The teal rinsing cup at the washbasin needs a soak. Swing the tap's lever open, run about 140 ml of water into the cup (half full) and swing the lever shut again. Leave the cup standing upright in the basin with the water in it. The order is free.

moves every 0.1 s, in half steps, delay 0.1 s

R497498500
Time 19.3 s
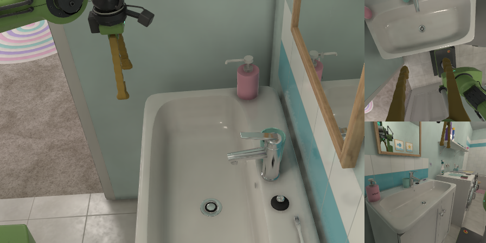C543 R454655445500600499502499400096e338576357

R510506503498504497500
R532518506497512492500
R557532513493520488500
R576544516491526484500
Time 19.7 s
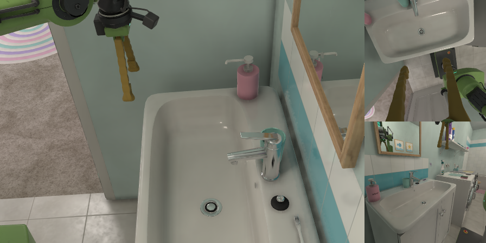C543 R460658446504600497494497400096e343575360

R586550519490530483500
R589550516489532481500
R589550516489532481500
R590550518490530480500
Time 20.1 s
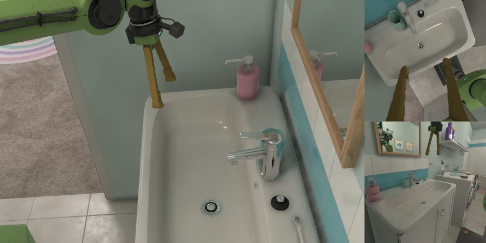C543 R477669450513598487474491404096e353575369

R589550519490530480500
R587550520489532478500
R587550523487532480500
R582548527489530481500
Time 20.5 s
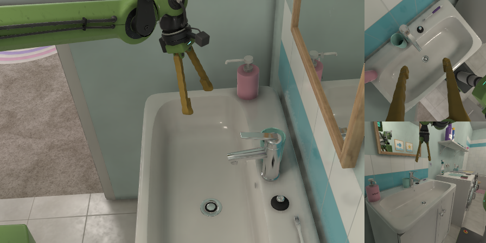C543 R497680454523594475450489414096e370578383

R578548532490530480500
R577552537490530480500
R574550540489530481500
R570548545489530481500
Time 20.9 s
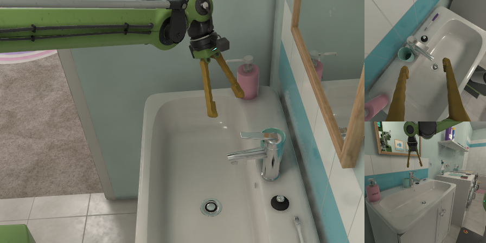C543 R517693462528587460429491430096e392588402

R567548550490532480500
R564548550490530480500
R562552536490526483500
R560564520492524486500
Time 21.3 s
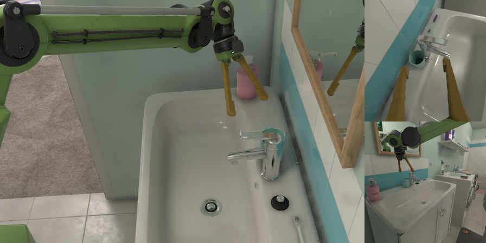C543 R531705471529579446414497449096e409603419

R548562502494516489500
R529546486498506494500
R511526482
R504514489
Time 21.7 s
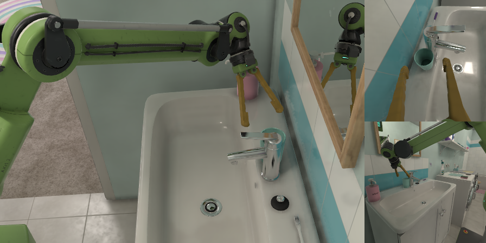C543 R539716470528576442410500456096e417611424

hold
R497498500
hold
hold
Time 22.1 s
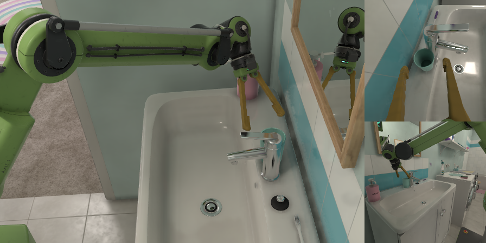C543 R539717469529577442411500455096e417611424

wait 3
R496496501
R496494501
hold
hold
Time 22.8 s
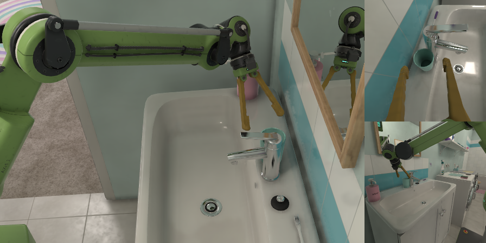C543 R539716469529577442411500455096e416611423

hold
R506518488
R515542477
R522562466
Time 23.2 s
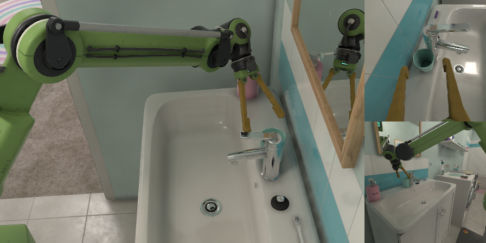C543 R541721467529577442411500455096e418612423

R519566461
R515558467
R509542478
R503520488
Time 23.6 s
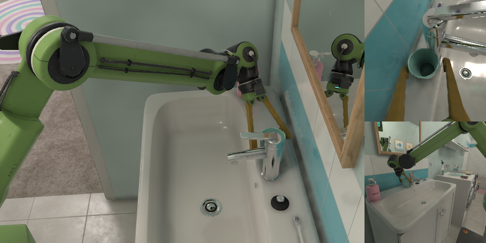C543 R544734460529577442411500455096e423616423

hold
hold
R498498501500502500462
R498498501
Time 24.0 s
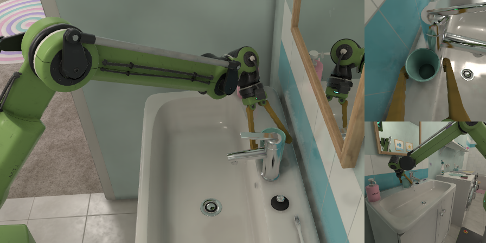C543 R545735459528577442410500456096e424617423

R498498501500500500500
hold
hold
hold
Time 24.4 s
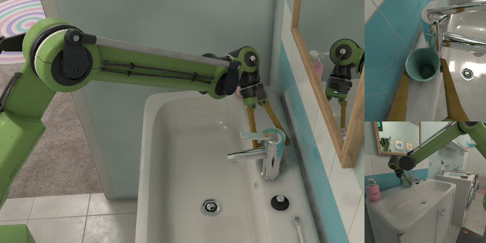C543 R545735459528577442410500456075e424617423

hold
hold
hold
hold
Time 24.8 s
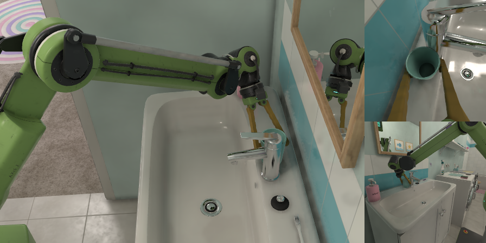C543 R545734459528577442410500456069e424617423

R498496501
R494484505
R490474510
R481470519
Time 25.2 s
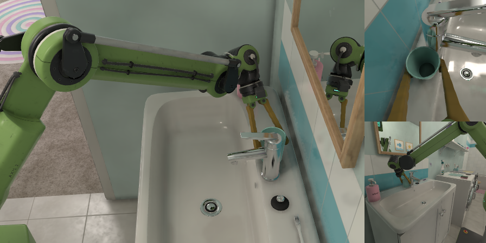C543 R544732460528577442410500456069e423616423

R478476524
R481482519
R490490510
hold
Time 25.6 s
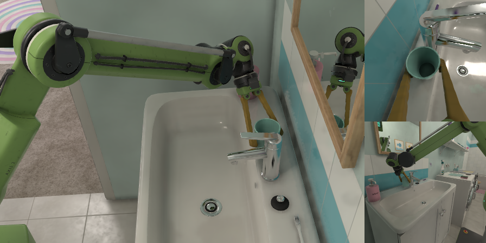C543 R541728464528577442410500456069e420614424

hold
hold
R476498505500492500500
R453498510500482500500
R432498516500474497500
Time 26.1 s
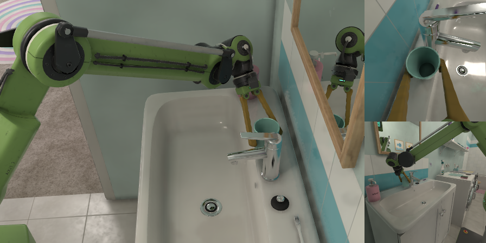C543 R538729465531577443412500452069e417611423

R423504517500470500500
R422510513500466500500
R429516505501466502500
R444526494501466502500
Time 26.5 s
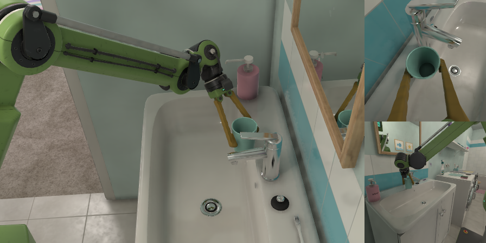C543 R522730468544576452426501432069e405601420

R455538486501466502500
R465548476500466500500
R475554469500466500500
R481556464500466500500
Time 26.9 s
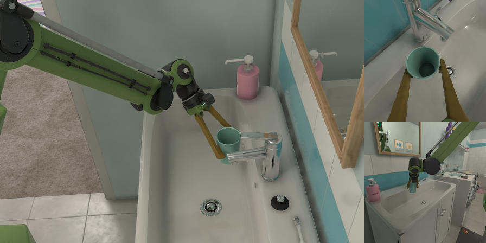C543 R513740464555576465446501416069e401598417

R483558463500464500500
R485556463500464500500
R491552462500466500500
R496544461499466498500
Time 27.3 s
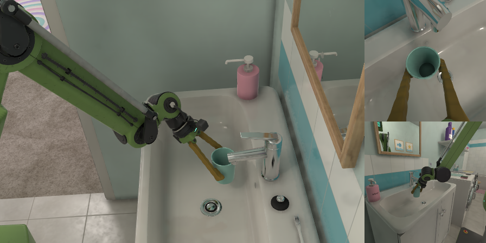C543 R511753456563576481471501404069e405599415

R499538461499466496500
R501536464499466496500
R503536468499470496500
R502538476499482496500
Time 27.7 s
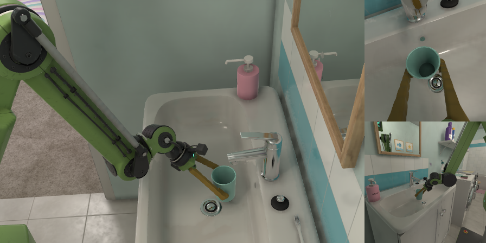C543 R511761449567574496493500400069e410601412

R502538489499492498500
R499524498
hold
R497498500
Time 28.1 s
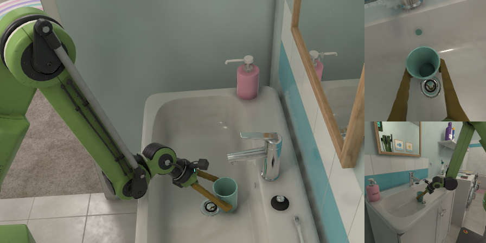C543 R512769446569573502502500400069e417606414

hold
hold
hold
R498498501500500500527
hold
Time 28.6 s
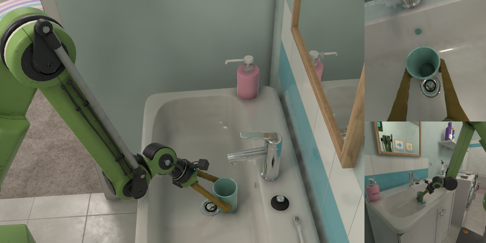C543 R512769446568573501502500400069e417606414

hold
hold
hold
hold
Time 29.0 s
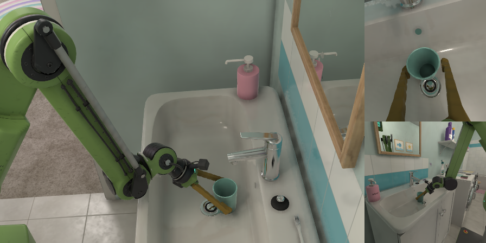C543 R512769446568573501502500400096e417606414

R493484500
R483462500
R473436497
R469412498
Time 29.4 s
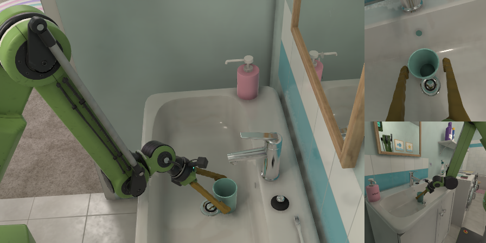C543 R510764446568573501502500400096e411600410

R470398500500498500491
R477392499
R487392500501500502481
R494388499
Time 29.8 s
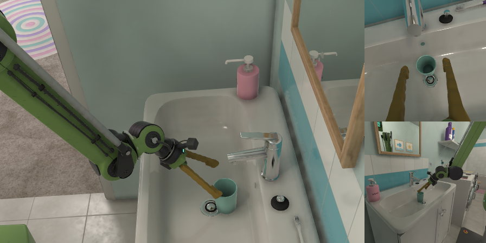C543 R505742446567574501503500400089e390586396

R497386500501500502480
R500388500500500503500
R511394502501500502483
R532402503500500500500
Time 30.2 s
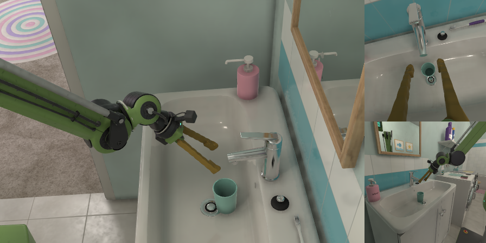C543 R504718445564577501502500400064e372578383

R558426502500500500483
R584458503
R590484503500500497496
R572494504
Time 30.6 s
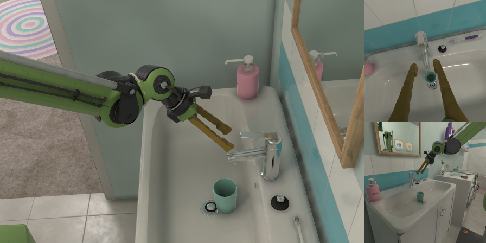C543 R516706446563578501502500400044e373578381

R541496502
R518496501
hold
hold
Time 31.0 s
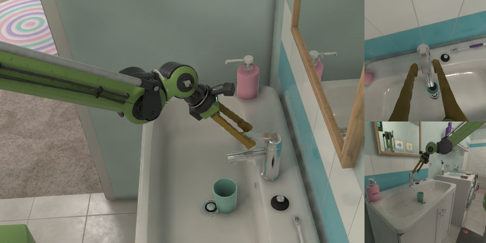C543 R527705446564577501502500400042e379580384

R497498500500500500470
hold
hold
hold
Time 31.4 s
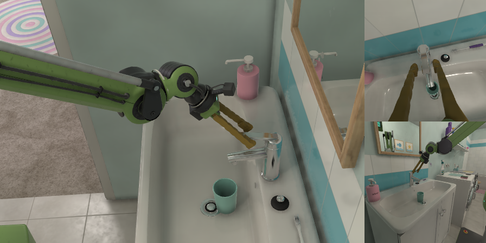C543 R527705446564577501502500400039e379580384

hold
hold
R497498502
hold
